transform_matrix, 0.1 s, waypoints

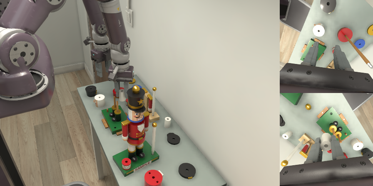R 400 -20 175, 1 -1 -100, -86 51 -1, 26. L 381 166 180, 0 -1 -100, 93 36 -1, 41. Base. Camera 117 -797 780, 34 73 -59, 91 -42 1
right matrix: -0.512 -0.859 0.006 0.400 -0.859 0.512 -0.014 -0.020 0.009 -0.012 -1.000 0.175; gripper: 0.026
left matrix: -0.360 0.933 -0.004 0.381 0.933 0.360 -0.006 0.166 -0.005 -0.006 -1.000 0.180; gripper: 0.041
base: 0.000 0.000 0.000

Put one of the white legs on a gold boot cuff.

right matrix: -0.505 -0.863 -0.003 0.383 -0.863 0.505 -0.011 -0.003 0.011 -0.003 -1.000 0.175; gripper: 0.022
left matrix: -0.360 0.933 -0.004 0.382 0.933 0.360 -0.004 0.166 -0.002 -0.005 -1.000 0.179
